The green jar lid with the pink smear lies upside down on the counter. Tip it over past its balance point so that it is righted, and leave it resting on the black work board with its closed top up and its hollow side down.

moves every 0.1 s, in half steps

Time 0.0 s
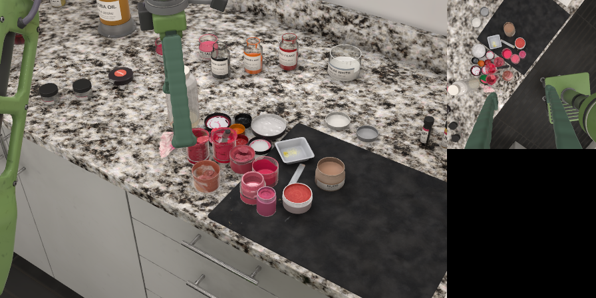C541 R472687477500600500518500402140e444564394

R500500500500500500460
R501502504502506500460
R502504510506514497460
R502506514507522493500
R503506518510528490500
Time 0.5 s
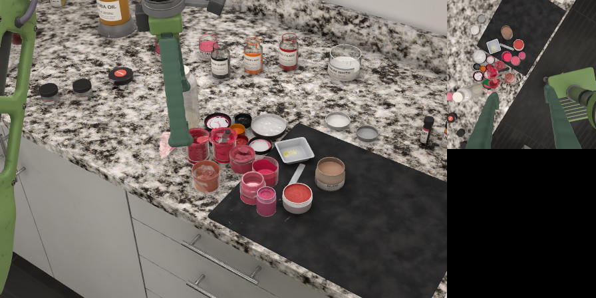C541 R472688479504600504505503400130e443564393

R504506522512532490460
R504506522512534490460
R505508519512532490460
R505508517514532489460
R505508517514532487460
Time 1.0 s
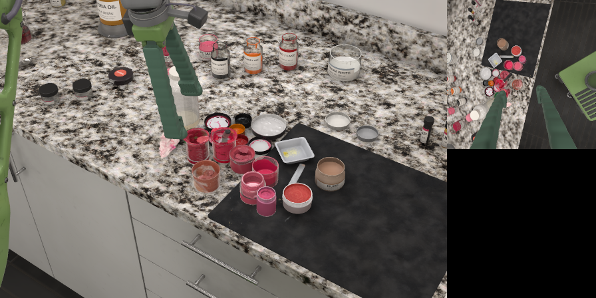C541 R474690484516598513474517405085e439562392

R503506520514532487460
R504510524514532487460
R505512528516532485460
R505522542516530485460
R504532560518526485460
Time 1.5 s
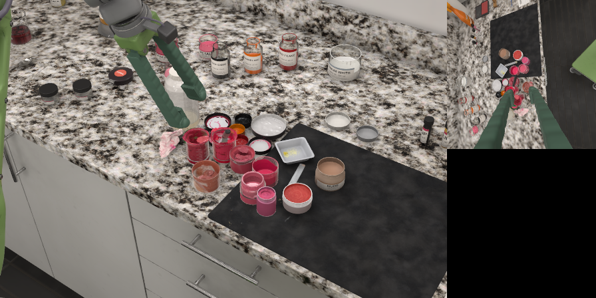C541 R475694493534592519451534419040e435565397

R505544578518520485460
R505552586514512487464
R503558589511504492500
R503564589509500494500
R503566585510498496500
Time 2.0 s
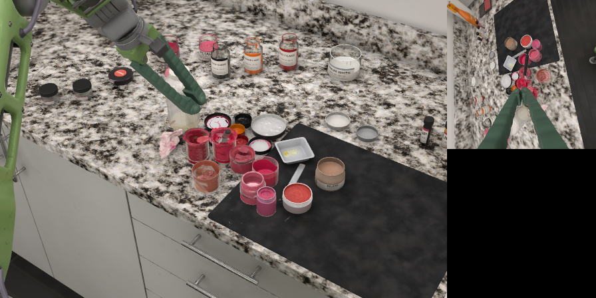C541 R476710517543587524449545427000e432582415

R500568579510496496500
R499562567
R499550553
R500530533504498499500
R500512512
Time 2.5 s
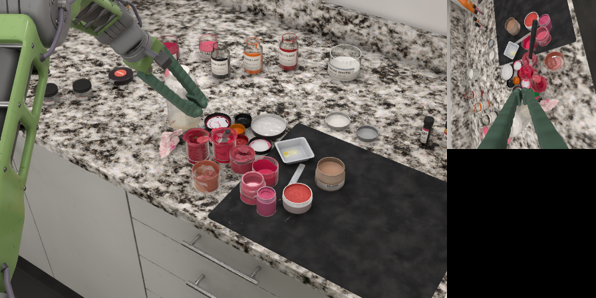C541 R475723531544586527450548428000e432600427

R500500500504498499500
hold
hold
R500504502
R498522511
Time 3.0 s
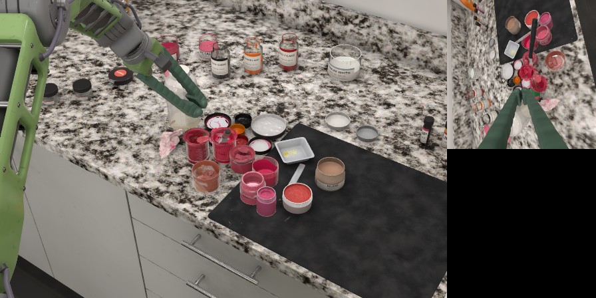C541 R475723531544585529451550428000e432600427

R493544519
R492562524
R492566522500500500500
R495558515
R497548509
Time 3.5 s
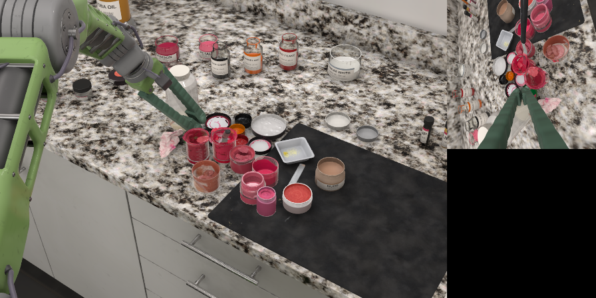C541 R474739536544586528451549428000e431614433

R499534504
R498526502
R498522500
R500520500
hold
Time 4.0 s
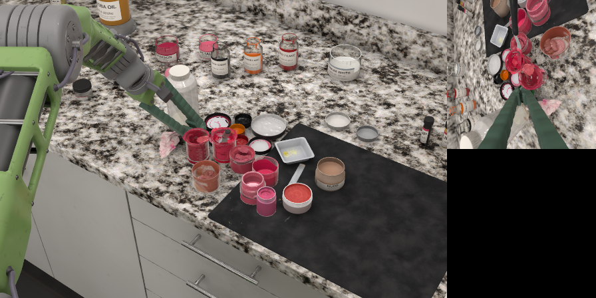C541 R473746537544585528451549428000e431620435

hold
hold
hold
R489504496
R476504492
R468504493
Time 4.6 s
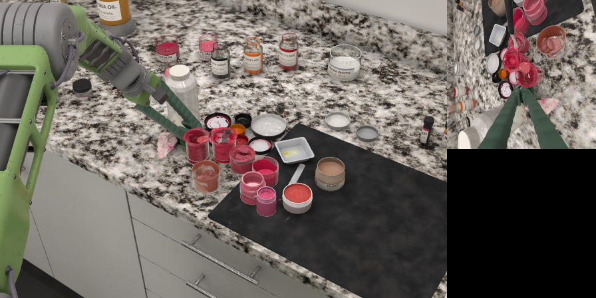C541 R470746536544585529451549428000e430619435

R469504495
R471504495
R476504492
R489504484
R500504476
